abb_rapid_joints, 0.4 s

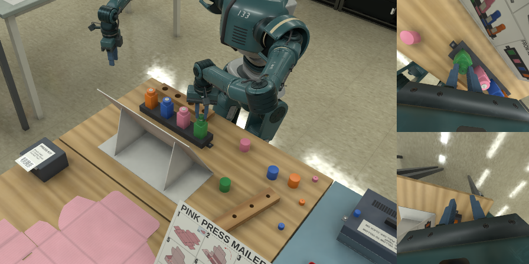R joints 93 53 -103 91 -88 79 77, 497 -299 1012, 0 2 -100, -64 -77 -1, 33. L joints 93 42 -111 131 -101 75 -36, 317 139 984, 1 1 -100, 81 -58 0, 20. Torso joints 495. Base. Camera 934 1146 2050, -37 -61 -70, -88 48 4
T_ROB_R: MoveAbsJ [92.8,53.2,-103.0,90.8,-87.6,78.8,76.8], vmax, fine, tool0;
T_ROB_R: g_MoveTo 32.9;
T_ROB_L: MoveAbsJ [93.4,42.3,-110.9,130.5,-101.0,75.1,-36.1], vmax, fine, tool0;
T_ROB_L: g_MoveTo 19.9;
Set_torso [494.6];
Set_base [0.0,0.0,0.0];

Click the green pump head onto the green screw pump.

T_ROB_R: MoveAbsJ [92.8,53.0,-103.0,90.5,-87.5,78.8,76.7], vmax, fine, tool0;
T_ROB_L: MoveAbsJ [92.2,42.1,-111.7,129.9,-102.6,74.3,-36.1], vmax, fine, tool0;
T_ROB_L: g_MoveTo 0.1;
Set_base [-0.1,0.0,0.0];
